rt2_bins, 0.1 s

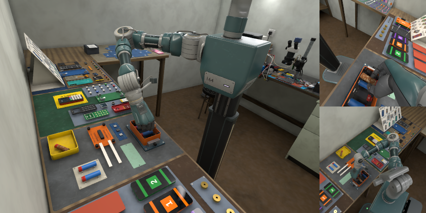R 321 -157 73, -30 -18 -94, 18 95 -24, 7, tips 16 31 123, 16 61 124, 7 45 63, -10 43 56, -22 41 51. Base. Camera 792 325 591, -64 -57 -52, -70 71 8

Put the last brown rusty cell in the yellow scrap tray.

0 128 128 128 128 128 128 255 128 130 128 128 127 128 128 128 128 128 128 128 128 128 128 128 128 128
